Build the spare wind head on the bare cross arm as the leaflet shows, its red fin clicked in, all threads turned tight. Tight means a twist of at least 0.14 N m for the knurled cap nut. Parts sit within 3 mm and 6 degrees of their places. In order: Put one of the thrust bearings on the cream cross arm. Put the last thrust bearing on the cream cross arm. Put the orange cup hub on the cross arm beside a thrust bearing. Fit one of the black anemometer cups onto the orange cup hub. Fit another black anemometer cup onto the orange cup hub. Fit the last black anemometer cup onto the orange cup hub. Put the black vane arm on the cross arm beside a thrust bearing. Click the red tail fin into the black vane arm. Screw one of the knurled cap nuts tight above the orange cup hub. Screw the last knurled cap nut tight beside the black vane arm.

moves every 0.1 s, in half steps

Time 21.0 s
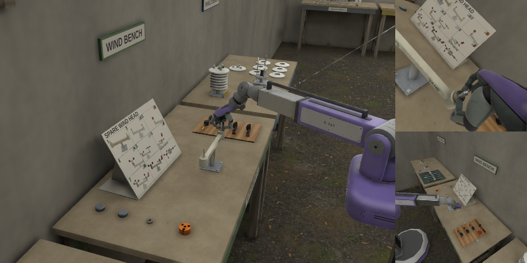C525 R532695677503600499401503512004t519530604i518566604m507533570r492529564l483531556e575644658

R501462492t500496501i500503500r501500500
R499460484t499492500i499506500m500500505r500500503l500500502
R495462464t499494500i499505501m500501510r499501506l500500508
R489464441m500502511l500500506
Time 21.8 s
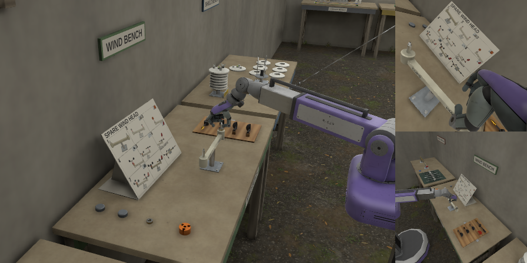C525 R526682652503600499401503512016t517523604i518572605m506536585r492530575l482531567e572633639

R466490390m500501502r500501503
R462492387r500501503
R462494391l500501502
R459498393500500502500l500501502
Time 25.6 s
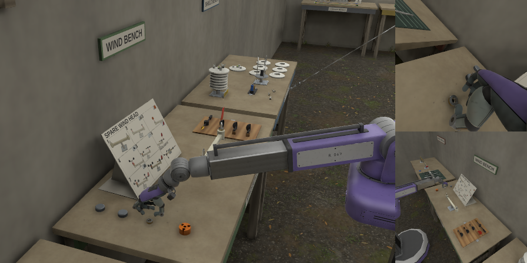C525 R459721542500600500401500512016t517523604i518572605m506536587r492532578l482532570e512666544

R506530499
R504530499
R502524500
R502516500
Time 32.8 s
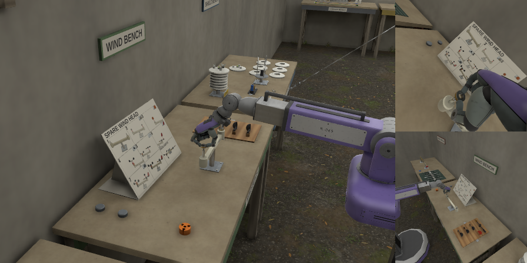C525 R509684611503600500401503512002t518531604i519564604m507532570r492529564l483531557e559635600

R504504501500500502500
R504512501499500504500
R502514500
R502514500
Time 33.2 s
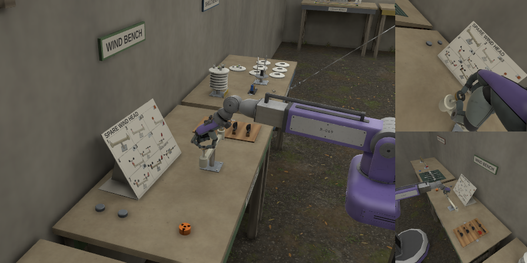C525 R509687611501600499401501512002t518531604i519564604m507532570r492529564l483531557e560637601

R502512500
R502514500
R502516500
R502522500
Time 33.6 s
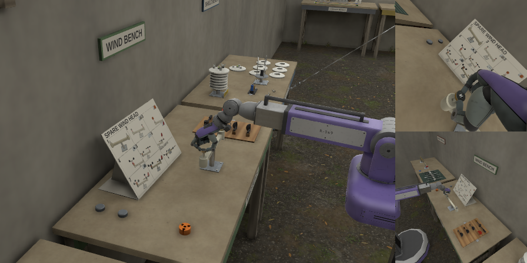C525 R509690610501600499401501512002t518531604i519564604m507532570r492529564l483531557e559639601

R502526500
R502528500
R502522500
R502516500
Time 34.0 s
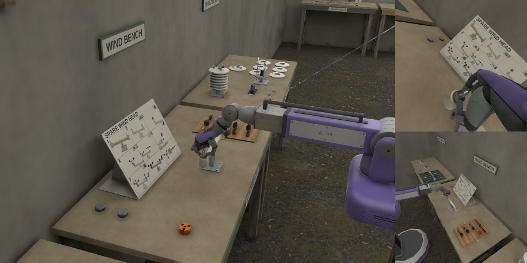C525 R509695610501600499401501512002t518531604i519564604m507532570r492529564l483531557e559644601

hold
hold
hold
Rt500503499i500497499
Rt499500500i500500499r500500499
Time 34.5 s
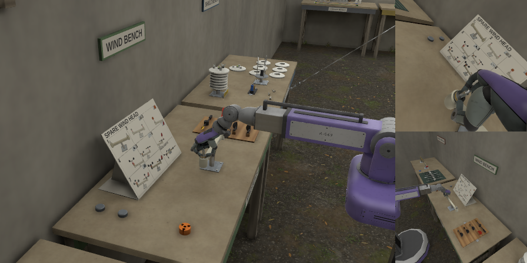C525 R509696610501600499401501512002t518531604i518564604m507532570r492529564l483531557e559645600

Rt500499500i500501500r500500499
R502498502r499500500
R502486502t500498500i500501501r499500500
R502474500t500498500i500501500r500500499
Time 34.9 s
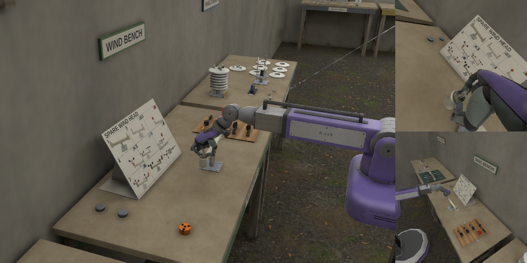C525 R509695611501600499401501512005t518529604i518566605m507532570r492529565l483531557e559644601

R502466500t499494500i499505500m500500501r500500501
R502468500t500495500i499505500m500501508r500500505l500501504
R502480500m500501511r499501510l500500506
Rt500499500m499503512l500500510
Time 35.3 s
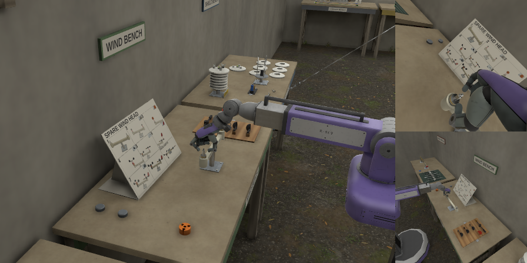C525 R509690611501600499401501512013t518524604i517571605m507533578r492529571l483531561e559640601

Rm499503509r499502508l499501507
Rm499503506l499501507
Rm500501503l500500504
Rt500500501i500501503m500501502
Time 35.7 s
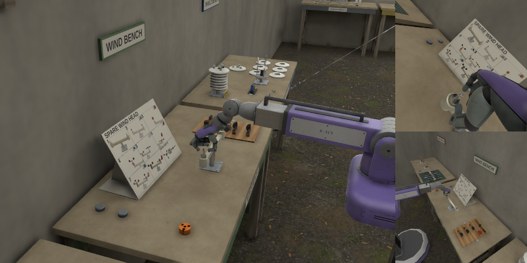C525 R509690610501600499401501512014t517524604i517571605m506536585r491531577l482532569e559640601

Rt501495506i499508510m499505508l501500501
Rt501484514i501519514m498519527
Rt499473516i504527511m499547536l500501501
Rt496471512i505522506m500556529r500501500
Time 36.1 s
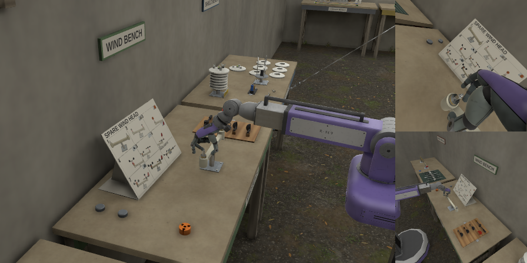C525 R509690610501600499401501512059t518505620i519594619m504564617r491531578l482532569e559640601

Rt497480505i505512502m502550513r500500501
Ri504505500m502530502r501500500l500501501
Ri502503499m501514499r500499500
Rr500500499
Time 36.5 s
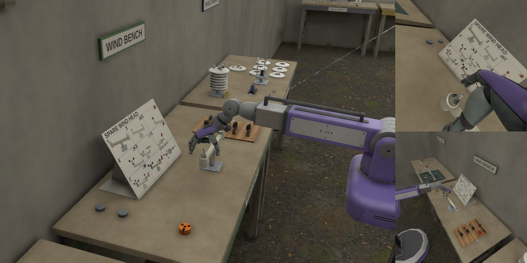C525 R509690610501600499401501512093t515491622i524602619m506604623r492531579l482533570e559640601

R503492496t500503499i500497501m500496499
R502484490500496500500t500506500i500493502m500492500
R499476473500494500500t500509500i500490503m500489500
R495472452500492500500t500511500i500490502m500489500
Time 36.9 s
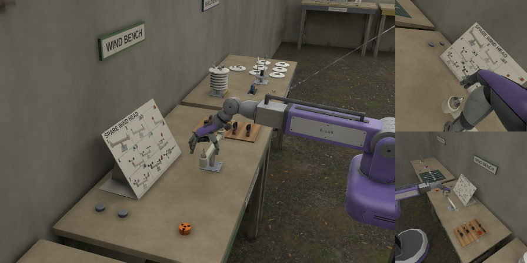C525 R509687607501600499400501510083t515498622i524595622m506596623r491532578l482533570e559638599

R491476427500490500500t500511500i500491502m500488500
R485486406500488502500t500511500i500490501m500488500
R482500393500488502500t500510500i500492501m500490500
R479512386500490502500t500508500i500495500m500495500
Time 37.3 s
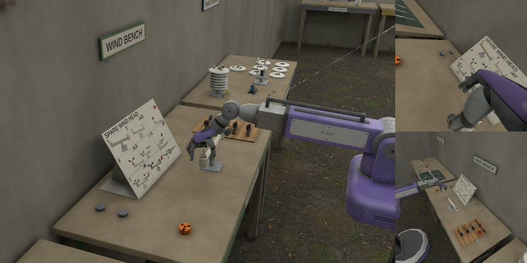C525 R505685588501600500400501502058t516510622i524584623m506582623r491532578l482533570e557636586

R479522386500490500500t500506500i500497500m500497500
R476528388498490500500t499502500
R476534392498492502500t499499500i500497500
R475538394498492502500t500501500i500498500m500499500
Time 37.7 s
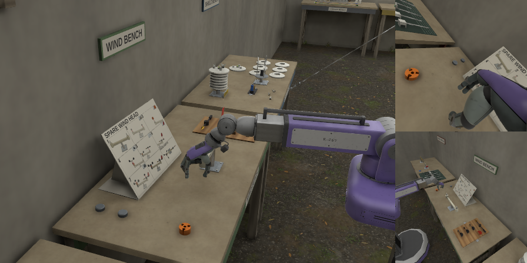C525 R500691566501600500400501496053t515513622i523581623m506581623r491532578l482533570e553640569

R477542394500492502500t500502499i500499500m500497499r500500499l501500500
R477546394500492502500t500500499i500501500m500499500
R477548398498492502500t500501500
R476552400498492500500t500505500i500498500m500498500r500499498l500499499
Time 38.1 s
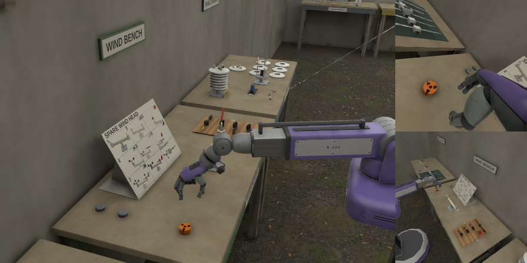C525 R495701545500600500400500491051t515515622i524581623m506579623r491532578l482533570e548648553

R478552410500494500500t500501500i500499500m500501500r500499500l500500501
R482548423500494502500t500502500m500499500r500500499
R488542447t500497500m500502500r500500501
R492534466498496502500t500498500
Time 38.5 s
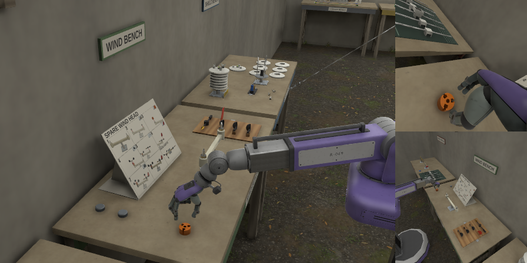C525 R491711531500600500401500487049t515516622i523580623m506579623r491531578l482532570e544656541

R497522483
hold
R502500500500500500500
hold
hold
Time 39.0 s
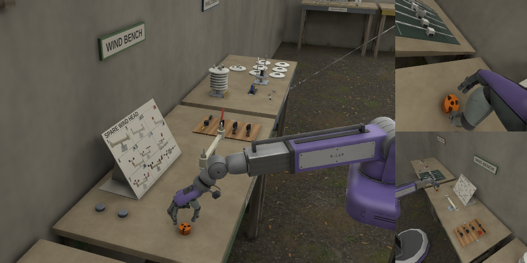C525 R491713529500600500401500486050t515515622i523580623m506580623r491531579l482532570e543659539

R504508503
R504520503
R504530503
R502532502
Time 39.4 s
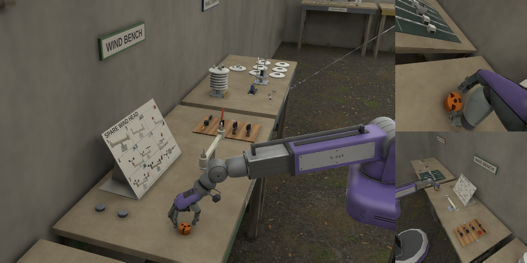C525 R491718529500600500401500486050t515515622i523580623m506580623r491531579l482532570e543662539

R502526502
R502520502
R502510500
R502502500
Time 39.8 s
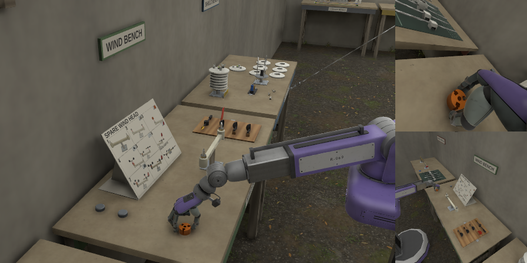C525 R491722529500600500401500486050t515515622i523580623m506580623r491531579l482532570e543666539

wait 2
R502498502t500503500i500499500m500497500
Rt500505500i500497500m500495500
hold
R502500500i500497500m500495500
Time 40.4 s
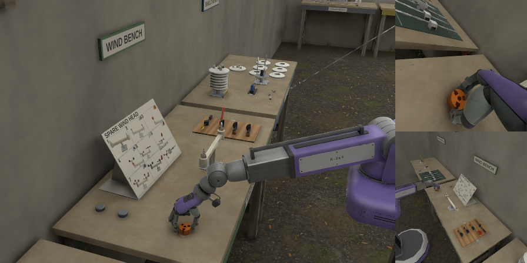C525 R491722529500600500401500486043t515519622i523577623m506576623r491531579l482532570e543666539

Ri500495500m500495500
Ri500494500m500495500
Rt500502500i500493500m500495500
Rt500499500i500493500m500495500
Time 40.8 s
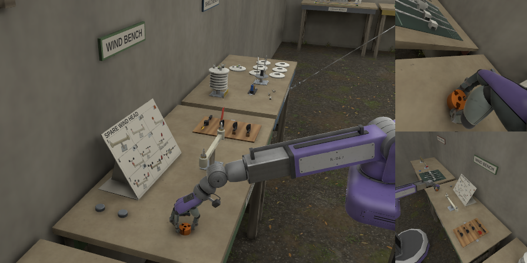C525 R491722529500600500401500486037t515519622i524572623m506570623r491531579l482532570e543666539

Ri500499500m500495500
Rt500505499i500496499m500499499r500500499
Rt501513498i500495499m500498499r500499497l501500498
Rt502519496i499491499m500496498r500499496l502499496
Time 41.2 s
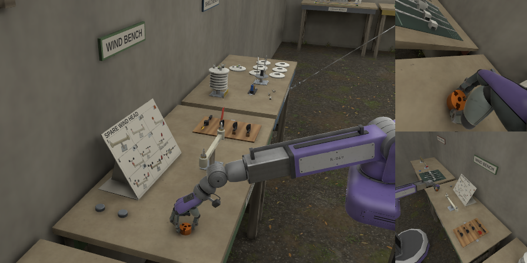C525 R491722529500600500401500486035t515520622i524571623m506569623r491531577l482532569e543666539

Ri499491499m500494498r500499496
R502494502i498489498m500492498r500499496l502499496
R502484502r500499496l501499496
R505470507500502500500r500499496l501499496
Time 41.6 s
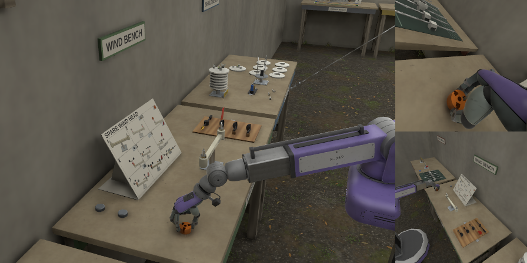C525 R491720529500600500401500486034t515520622i524570623m506568623r492530573l483531564e543666539

R507456518500504500500r500499496l501499496
R513446537500508500500r500499496l501500496
R521440559500510500500
R528438579500514500500r500499496l500500498
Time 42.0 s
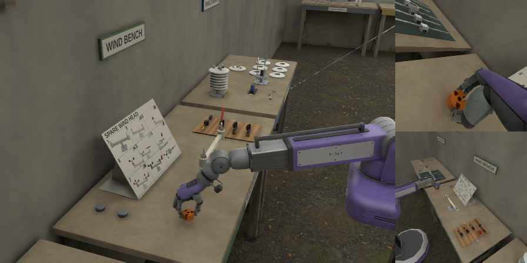C525 R494710538500600500400500492034t515520622i524570623m506568623r492529569l484530559e546657544

R530440591500516500500
R530440597500518500500r500500496l500500498
R528440601500520500500
R526442601500520500500
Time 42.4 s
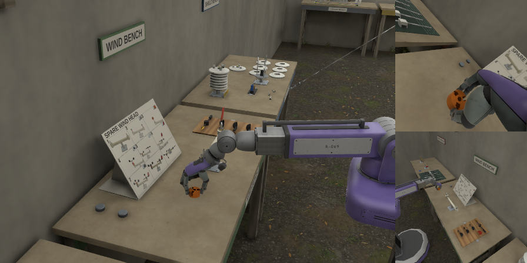C525 R500698557500600499400500505034t515520622i524570623m506568623r492528566l483530557e552648557

R523442602502522500500r500500497l500501500
R522442602502522498500
R519444603500524498500
R517446605500524500500
